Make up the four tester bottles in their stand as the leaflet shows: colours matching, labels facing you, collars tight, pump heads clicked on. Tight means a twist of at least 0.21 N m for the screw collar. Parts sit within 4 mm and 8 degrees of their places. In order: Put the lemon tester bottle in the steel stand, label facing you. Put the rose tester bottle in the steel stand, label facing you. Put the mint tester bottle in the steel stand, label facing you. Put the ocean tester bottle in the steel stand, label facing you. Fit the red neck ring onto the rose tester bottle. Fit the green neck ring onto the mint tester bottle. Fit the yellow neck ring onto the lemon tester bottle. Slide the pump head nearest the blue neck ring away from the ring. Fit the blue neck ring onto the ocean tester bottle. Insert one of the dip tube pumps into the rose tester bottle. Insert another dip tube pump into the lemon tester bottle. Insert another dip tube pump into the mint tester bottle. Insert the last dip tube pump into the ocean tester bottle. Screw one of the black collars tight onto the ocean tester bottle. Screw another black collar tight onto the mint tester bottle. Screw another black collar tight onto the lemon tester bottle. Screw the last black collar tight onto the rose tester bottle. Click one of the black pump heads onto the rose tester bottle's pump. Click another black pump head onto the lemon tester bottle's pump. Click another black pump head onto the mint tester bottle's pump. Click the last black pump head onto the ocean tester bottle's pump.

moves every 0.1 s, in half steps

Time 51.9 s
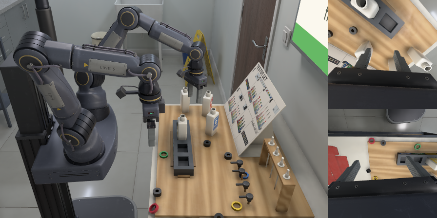C533 R486653453500600500491500600110e409581448 L532682559500600500444500583054e461593577

L549514586500454500500
L550516587500454498500
L550518587500454498500
L549518584500456500500
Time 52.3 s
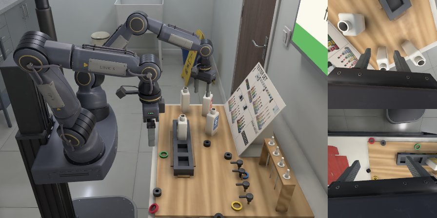C533 R486653453500600500491500600110e409581448 L543686577500600500419500559054e468600581

L549516584500456500500
L545514574502460500500
L530510553502472498500
L515506530500484498500
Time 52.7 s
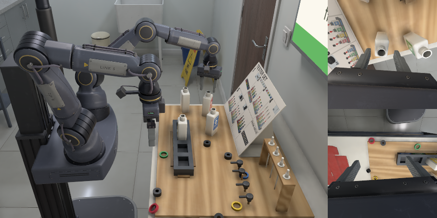C533 R486653453500600500491500600110e409581449 L551689591500600500407500538054e475609584

L504500511
L500498502500498500500
hold
hold
hold
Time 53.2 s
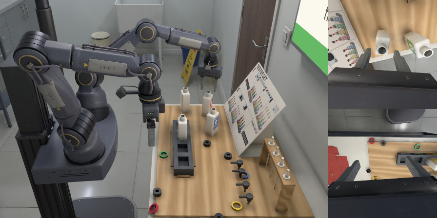C533 R486653453500600500491500600110e409581449 L552689592500600500407500536054e476610585

hold
hold
L498498498
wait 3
L498508500500502500500
